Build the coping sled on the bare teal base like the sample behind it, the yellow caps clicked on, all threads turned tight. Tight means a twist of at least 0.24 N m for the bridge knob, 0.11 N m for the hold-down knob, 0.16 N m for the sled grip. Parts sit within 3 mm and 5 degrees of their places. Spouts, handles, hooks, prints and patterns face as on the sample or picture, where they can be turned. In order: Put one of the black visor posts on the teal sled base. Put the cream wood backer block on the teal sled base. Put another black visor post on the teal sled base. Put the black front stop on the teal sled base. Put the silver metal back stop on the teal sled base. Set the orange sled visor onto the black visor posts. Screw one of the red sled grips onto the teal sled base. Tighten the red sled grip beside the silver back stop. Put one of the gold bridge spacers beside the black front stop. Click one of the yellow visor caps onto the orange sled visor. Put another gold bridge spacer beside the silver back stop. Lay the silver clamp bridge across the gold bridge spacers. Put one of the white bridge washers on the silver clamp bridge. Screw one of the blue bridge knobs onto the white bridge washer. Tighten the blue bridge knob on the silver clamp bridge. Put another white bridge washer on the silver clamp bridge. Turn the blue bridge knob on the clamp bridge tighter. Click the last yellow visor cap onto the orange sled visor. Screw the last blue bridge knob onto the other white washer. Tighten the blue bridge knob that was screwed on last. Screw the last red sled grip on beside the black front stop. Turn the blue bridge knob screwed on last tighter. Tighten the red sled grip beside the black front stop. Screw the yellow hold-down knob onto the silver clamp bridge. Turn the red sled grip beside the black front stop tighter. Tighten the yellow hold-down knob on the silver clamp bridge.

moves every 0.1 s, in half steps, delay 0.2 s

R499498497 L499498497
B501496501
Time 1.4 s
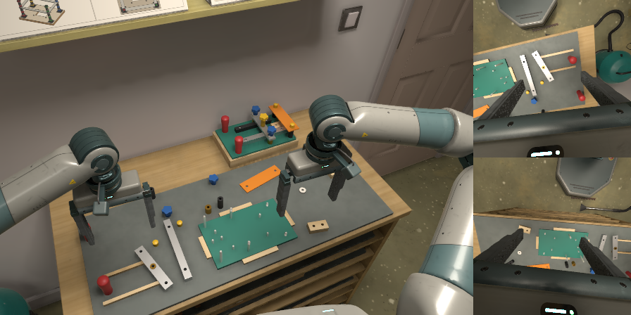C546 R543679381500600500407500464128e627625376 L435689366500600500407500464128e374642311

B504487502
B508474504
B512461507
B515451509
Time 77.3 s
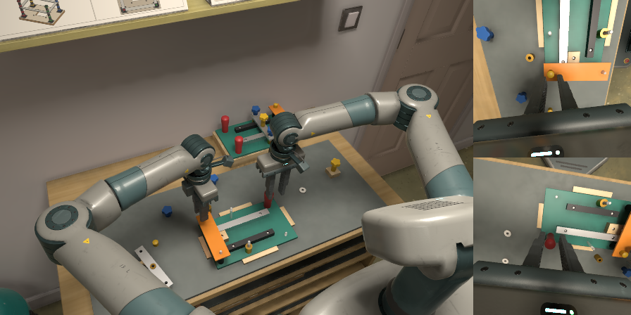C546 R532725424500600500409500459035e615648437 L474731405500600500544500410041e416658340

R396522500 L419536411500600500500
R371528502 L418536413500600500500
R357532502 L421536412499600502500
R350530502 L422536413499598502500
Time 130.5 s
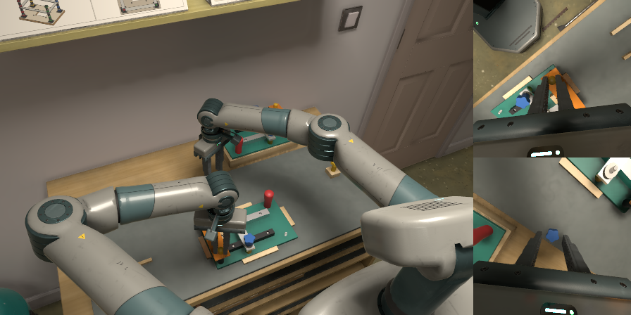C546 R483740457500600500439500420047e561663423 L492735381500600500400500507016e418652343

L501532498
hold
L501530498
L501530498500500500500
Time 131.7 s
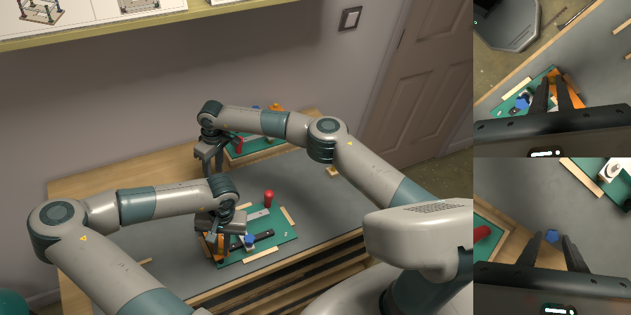C546 R482744457500600500440500420047e559665422 L492735381500600500400500508016e418653343

R504516498
hold
R504504498499500502479
hold
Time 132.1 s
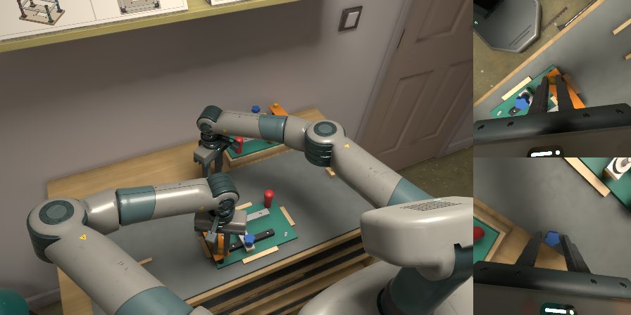C546 R482748457500600500440500420047e559667422 L492735381500600500400500508016e418653343

R504502498
hold
hold
R504502498500500500493
R504502498500500500504
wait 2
R505484492500498500500 L503492499500500500510
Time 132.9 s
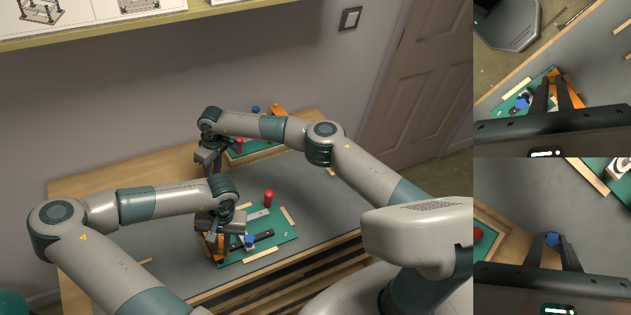C546 R482748457500600500440500420032e559667422 L492735381500600500400500508016e418653343

R509464482500492500500 L503488499500500500507
R518444452500480500500 L501478498
R531430420500466500500 L500470496500498500500
R543426390500452500500 L471466486500480500500
R551422371500444500500 L431466475500452500522e458478428
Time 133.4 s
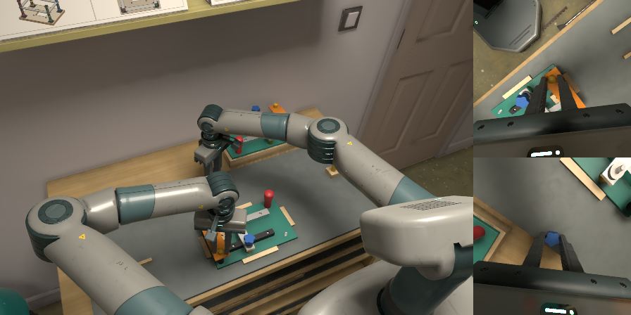C546 R483742453500600500445500416032e565663425 L492733381500600500400500508023e418651342

R555422360498440499500 L389476463500426500500
R555422357498438499500e548448518 L364488457500410500500
R547448381497448498500e533466511 L353498452500404500500
R533482417497464498500e516484505 L348502452499400502500
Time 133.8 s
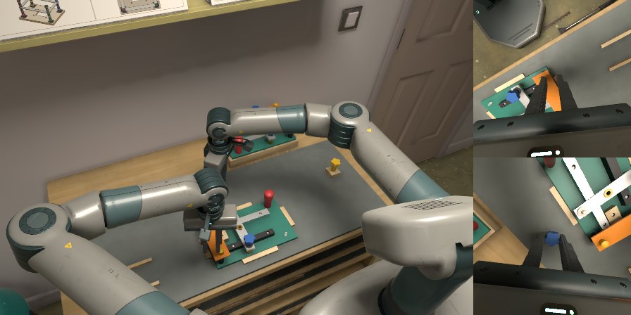C546 R491730433499600501473501404032e577654431 L480728377500600500402500481023e409649327

R520506453497480498500e508504503 L348502452499400502500
L348502452499400502500
L348502452499400502500
L348502449499400502500
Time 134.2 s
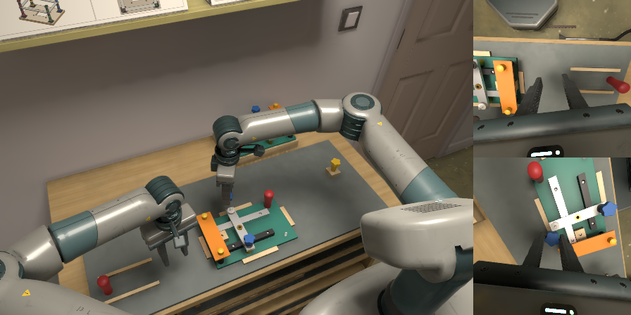C546 R495727420500600500493500400032e580652431 L455729370500600500427500432045e400650303

L351502451501402503500
L356502452501404503500e496506398
L378502461501420503500
L408500470499438502500
